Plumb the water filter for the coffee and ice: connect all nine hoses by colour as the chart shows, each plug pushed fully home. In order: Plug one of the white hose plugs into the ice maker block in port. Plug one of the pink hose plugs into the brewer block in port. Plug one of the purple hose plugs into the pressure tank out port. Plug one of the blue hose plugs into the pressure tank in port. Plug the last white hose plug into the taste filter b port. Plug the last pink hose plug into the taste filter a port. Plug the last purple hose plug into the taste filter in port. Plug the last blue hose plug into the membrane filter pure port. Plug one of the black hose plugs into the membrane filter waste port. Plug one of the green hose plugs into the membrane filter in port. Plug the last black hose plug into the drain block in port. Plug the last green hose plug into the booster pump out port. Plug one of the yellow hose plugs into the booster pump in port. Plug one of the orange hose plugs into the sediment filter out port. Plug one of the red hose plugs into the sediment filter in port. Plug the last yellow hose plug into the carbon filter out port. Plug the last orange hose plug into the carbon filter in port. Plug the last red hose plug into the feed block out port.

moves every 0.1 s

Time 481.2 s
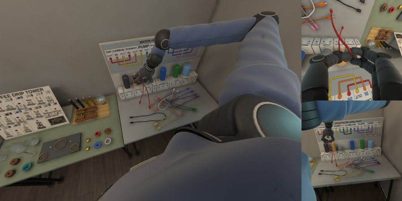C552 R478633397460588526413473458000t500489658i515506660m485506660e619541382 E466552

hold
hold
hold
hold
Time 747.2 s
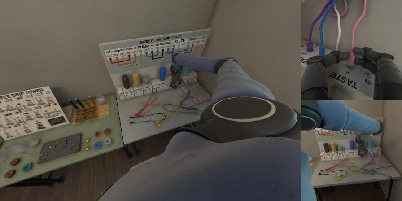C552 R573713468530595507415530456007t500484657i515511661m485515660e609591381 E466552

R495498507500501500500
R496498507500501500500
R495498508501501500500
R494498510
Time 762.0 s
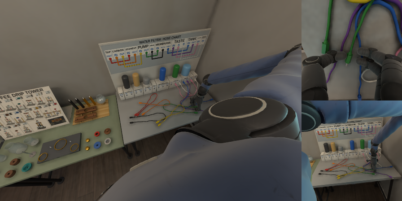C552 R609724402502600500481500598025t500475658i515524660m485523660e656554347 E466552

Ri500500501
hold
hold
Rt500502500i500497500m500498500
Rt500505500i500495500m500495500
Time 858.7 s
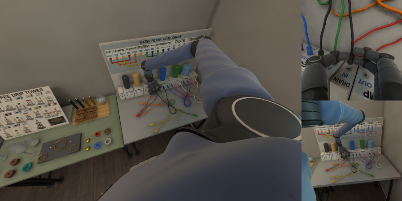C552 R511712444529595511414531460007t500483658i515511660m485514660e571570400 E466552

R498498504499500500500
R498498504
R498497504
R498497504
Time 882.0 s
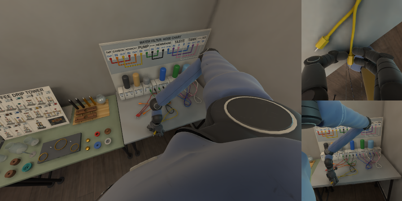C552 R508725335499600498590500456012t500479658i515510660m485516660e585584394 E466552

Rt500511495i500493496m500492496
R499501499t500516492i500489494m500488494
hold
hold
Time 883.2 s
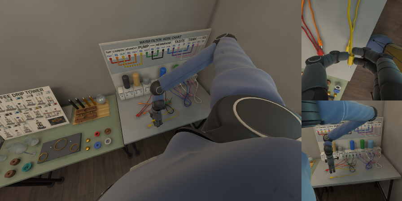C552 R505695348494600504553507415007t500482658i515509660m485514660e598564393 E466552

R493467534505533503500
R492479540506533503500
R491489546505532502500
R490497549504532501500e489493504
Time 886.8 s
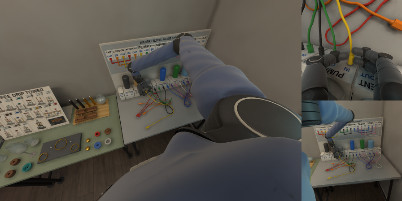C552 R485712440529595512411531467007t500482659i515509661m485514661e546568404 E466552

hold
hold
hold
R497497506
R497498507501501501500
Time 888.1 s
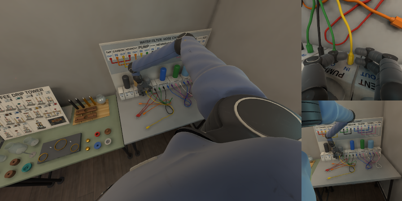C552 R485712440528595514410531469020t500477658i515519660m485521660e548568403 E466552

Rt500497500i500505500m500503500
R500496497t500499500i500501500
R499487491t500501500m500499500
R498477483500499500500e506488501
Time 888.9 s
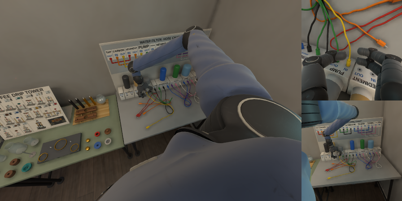C552 R487701425522596517415528455026t500475658i515523660m485523660e559560404 E466552

R491497481496471504500
R485499484495471504500e513496498
R482499485495470503500e509496499
R482500486495470503500e507498499
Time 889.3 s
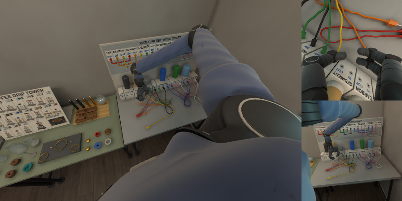C552 R480701418509598518442520421025t500475658i515523660m485523660e564558403 E466552

R484503487494471503500e507500499
R485504489494471503500e505501499
R489510492494470502500e504505499
R493516495493470501500e498505500
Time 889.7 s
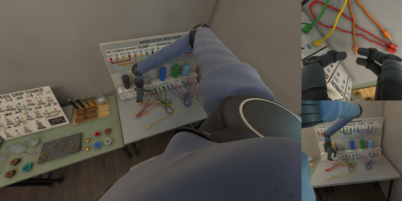C552 R474704413499599511483511402025t500475658i515523660m485523660e565558403 E466552

R497523497493473500500
R499526499493477500500
R500525500495486500500
R500520500498496500500
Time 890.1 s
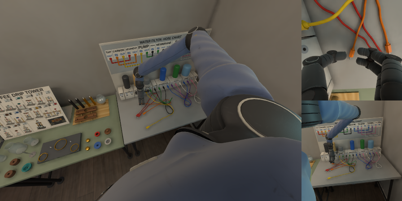C552 R473714413498600501516502401025t500475658i515523660m485523660e561561403 E466552

R500511498
R500502498500500501500
hold
R500498499
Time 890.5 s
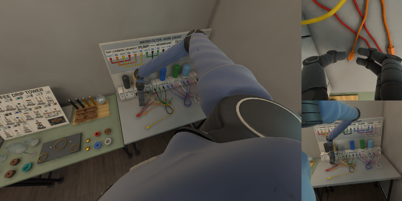C552 R473718412497600500518500402025t500475658i515523660m485523660e561564403 E466552

hold
hold
R499498499
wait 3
R499499499
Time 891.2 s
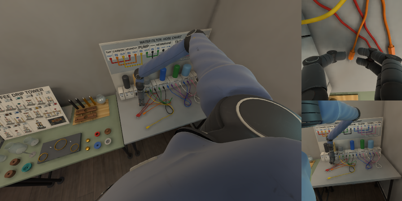C552 R473718412497600500518500402025t500475658i515523660m485523660e561564403 E466552

R499502499
R499504498
R499504498
R499504498
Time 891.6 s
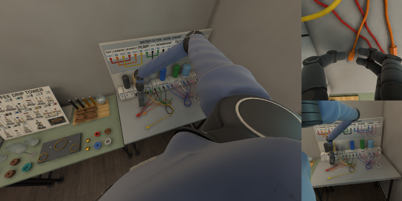C552 R472720412497600500518500402025t500475658i515523660m485523660e560565403 E466552

R499504498
R499504498501501499500
R499504498
R499504498500500500500
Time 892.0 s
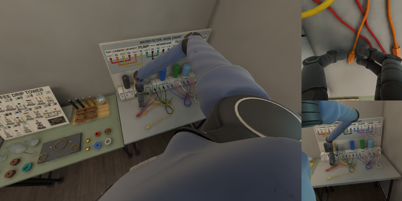C552 R472723412498600501517501401025t500475658i515523660m485523660e558567403 E466552

R500503499
R500503499
R500504498
R500504498
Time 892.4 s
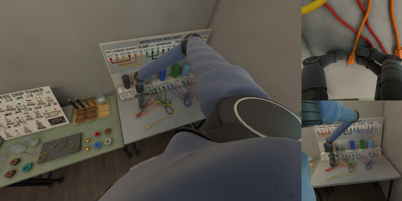C552 R472725412498600500517500401025t500475658i515523659m485523660e558568403 E466552

R500504499e496503500
R500498499e499501500
Re503504499
hold
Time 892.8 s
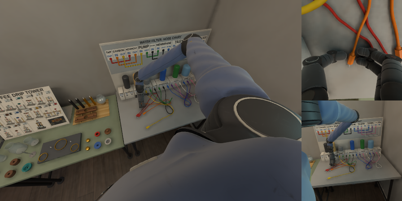C552 R472725412498600500517500401025t500475658i515523660m485523660e558569403 E466552

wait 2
Ri500500501
Rt500504500i500496500m500495500
hold
Rt500504500i500495500m500495500
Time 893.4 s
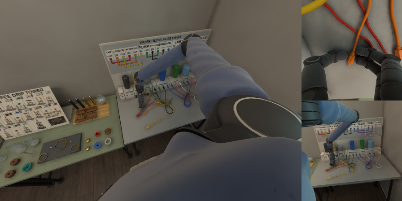C552 R472725412498600500517501401020t500478658i515521660m485520660e558569403 E466552

Rt500503500i500496500m500495500
Rt500503500i500496500m500495500
Rt500503500i500496500m500495500
Rt500503500i500496500m500495500
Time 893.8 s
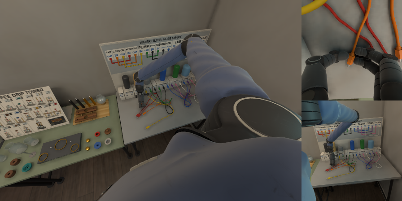C552 R472725412498600500517501401013t500481658i515517660m485515660e558569403 E466552

R499499499t500498500i500496500m500501500
R499501499i500495500m500501500
Ri500495500
Ri500495500
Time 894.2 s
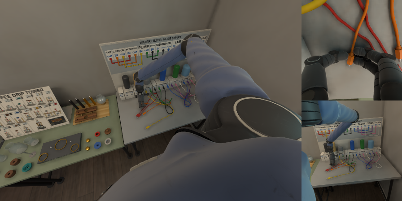C552 R472725412498600500517501401012t500479658i515513660m485515660e558569403 E466552

R500501499i500495500
hold
Rt500502500i500501500
R500502499t500507498i500497499m500496499
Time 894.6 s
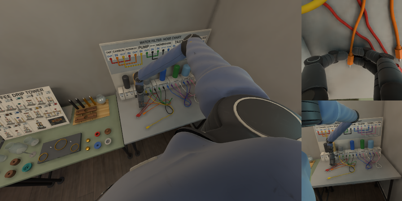C552 R472725412498600500517501401011t500479658i515510660m485515660e558569403 E466552

Rt500512495i500493496m500492496
R500501499t500515492i500489494m500488494
hold
Ri500489495
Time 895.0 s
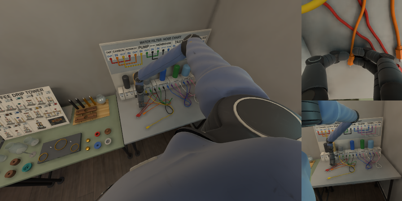C552 R472726412498600500517500401007t500482657i515510658m485514659e558569403 E466552

Rt500513493
hold
hold
R501486499501502500500
R502471499501506500500
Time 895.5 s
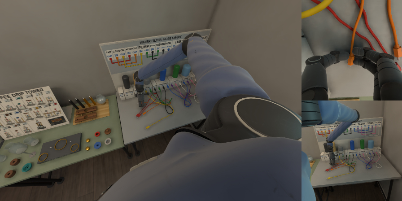C552 R472722412498600501514501401007t500482658i515510659m485514659e559568403 E466552

R502467498503516500500t500512493i500490495m500489495
R503469498504527500500t500514493i500489495m500488495
R503472498505532499500e507492500
R503474499505532498500i500488494
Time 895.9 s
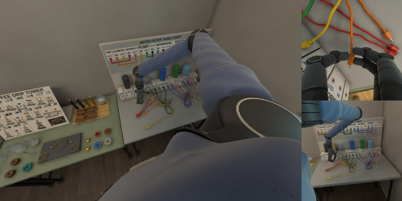C552 R473709412500600508474508404007t500483658i515510660m485514660e565563403 E466552

R503476499504532497500
R505478500504533497500
R507484501504533496500e489497502
R509491502504533495500
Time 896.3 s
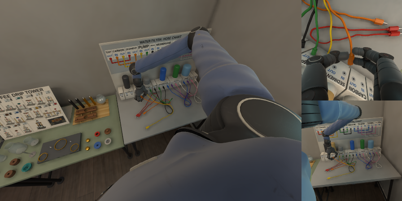C552 R477700413509599512431515429007t500482658i515510660m485514660e564560403 E466552

R508499506503532495500
R505506511503531494500
R498517523504522492500
R491524534504512491500e449518501
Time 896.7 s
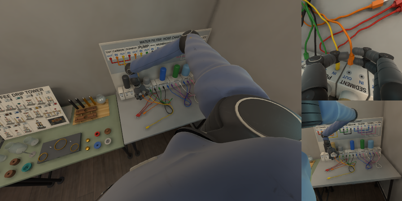C552 R478704419521597511411523460007t500482658i515510660m485514660e553565404 E466552

R490522531503505493500e454513500
R492514522502501496500e469510499
R496506511e485508499
Re497506499
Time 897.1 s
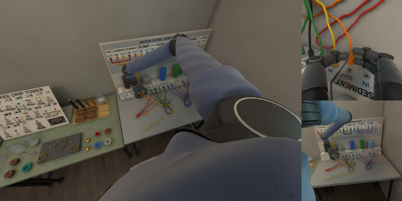C552 R476712430528595512412531465007t500482658i515510660m485514660e541569403 E466552

R501498498501499500500t500513493i500489495
Rt500510495i500491496m500491496
hold
R498499500
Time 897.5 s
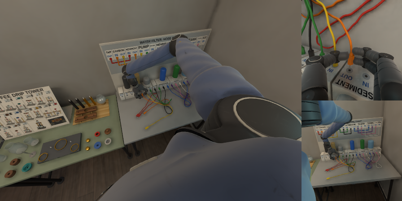C552 R476712430528595512412531464007t500482659i515510660m485514660e540570403 E466552

R498499502
R498499503499500500500
R498499503
R498499504
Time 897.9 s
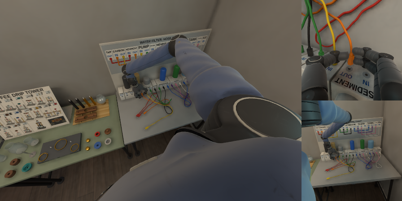C552 R475713432528595511412531464007t500482659i515510660m485514660e539570403 E466552

R498499504
R498498504
R498498504500501499500
R498498504
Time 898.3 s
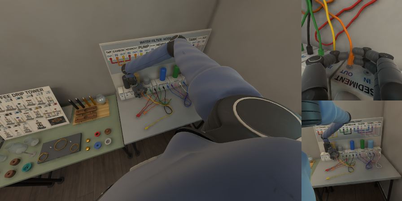C552 R474713434529595511412531464007t500482659i515510660m485513660e538571403 E466552

R497498505t500512493i500490495m500490495
R497498506500501500500t500514492i500489494m500488494
R497498506t500515491i500488493
R497498505500501500500
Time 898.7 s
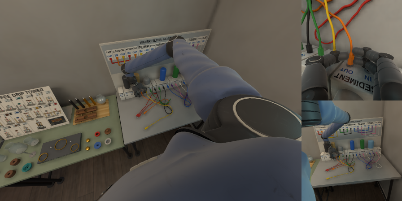C552 R474713436529595510412531465007t500482659i515510660m485513660e536571403 E466552

R496497507m500488494
R496497508500501500500
R496498507
R497498505500501500500
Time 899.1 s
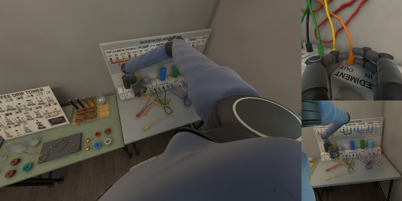C552 R473713437529595510411531466007t500482659i515510660m485513660e535571404 E466552

hold
hold
R498498501t500514492i500489494
R499499498t500508495i500496497m500495497
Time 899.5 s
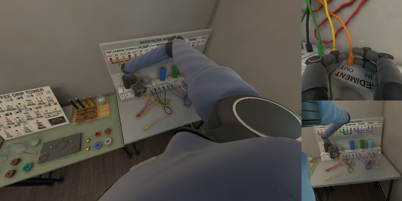C552 R473713437529595510411531466007t500482659i515510660m485513660e535571404 E466552

R500499498t500499498i500507499m500504499
R499498498t500494500i500513500m500510500
Rt500493501i500514501m500510501
R499497497t500494501i500509501m500510501
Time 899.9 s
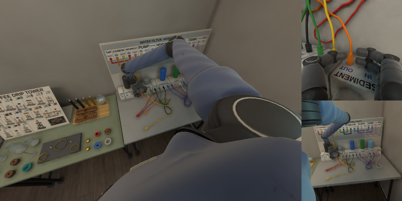C552 R473713436529595510411531466023t500476659i515522660m485522660e536571403 E466552

Rt500497500
R500496497t500500499m500503500
R499487492t500501500m500499500e499493501
R498477483500499500500m500498500e499478503
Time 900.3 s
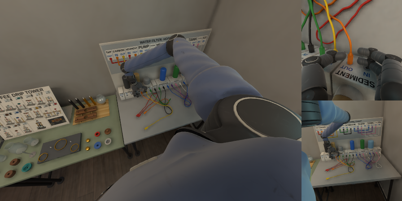C552 R473709434529595510411531466027t500475658i515524660m485525660e536569403 E466552

R502473469500495501500e508470504
R508476459499490502500e521476503
R508484461497481503500m500499500
R502491468496474505500
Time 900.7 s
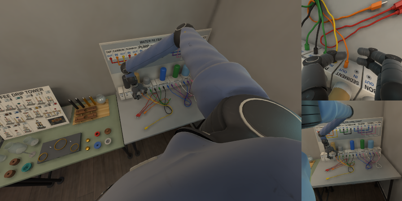C552 R475700420524596514417528451026t500475659i515524660m485524660e545557405 E466552

R498497472495471505500e530501499
R495498474495470505500e527505498
R493499475495470505500e522502498
R492499474494470505500e519500498
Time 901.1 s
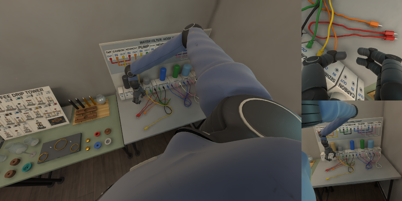C552 R472701407509599514451517414026t500475659i515524660m485523660e555557404 E466552

R492498474493470504500e516500498
R492498475493470503500e512498499
R492499475493470502500e506497500
R492499475493471502500
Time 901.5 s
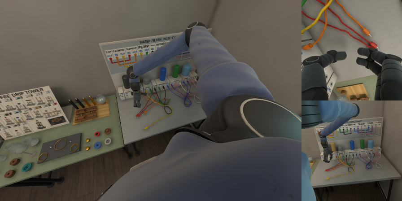C552 R468700396500600506495506400026t500475659i515524660m485523660e559555404 E466552

R491498476493471501500
R492499475492470500500
R491501476493470499500e485499501
R491502478493471498500e477497502
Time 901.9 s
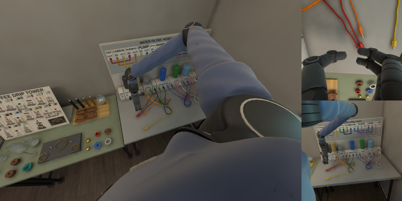C552 R464702386501600495541495409026t500475659i515524660m485523660e555556404 E466552

R492507482493471497500
R495513487494471496500
R496518493494472496500e470513499
R498527495494475495500e467520498
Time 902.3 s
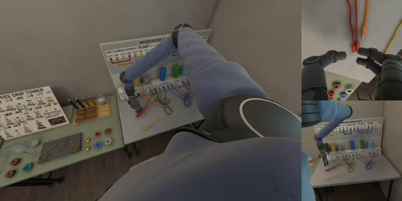C552 R463707381509599488572485432026t500475659i515524660m485523660e542557405 E466552

R499528497496484496500e472518498
R500523498498493497500
R500510500
hold
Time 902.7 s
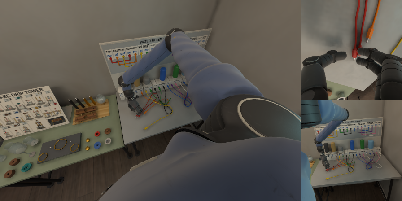C552 R463716381516598486580479444026t500475659i515524660m485523660e533562404 E466552

R501499498
hold
hold
hold
R500500499
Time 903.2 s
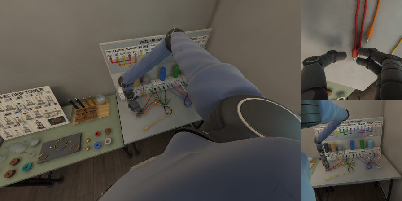C552 R463716381516598486580479444026t500475659i515524660m485523660e533563404 E466552

R501502498
R502503497500499500500
R502504497
R501504498
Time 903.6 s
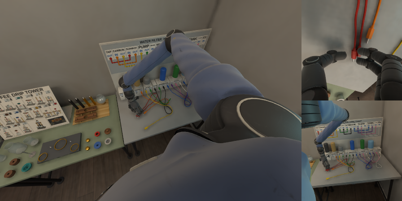C552 R464719380516598486581479445026t500475659i515524660m485523660e533564404 E466552

R500504499
R500504499
R500504499
R500504499
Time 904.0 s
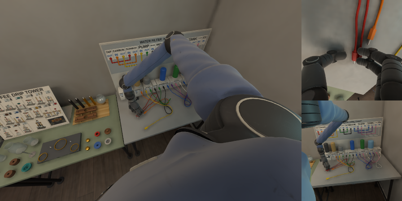C552 R464721380516598486581479445026t500475659i515524660m485523660e533566404 E466552

R500504498e501508499
R500504498e502510499
R500504499e503511499
R500498499i500500501e499500500
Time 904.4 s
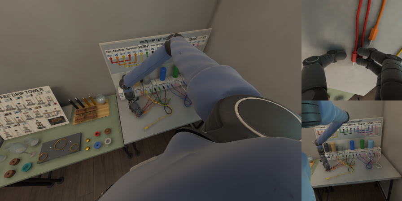C552 R464722380516598486581479445025t500475659i515523659m485523659e533568404 E466552

hold
hold
hold
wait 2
R499499499
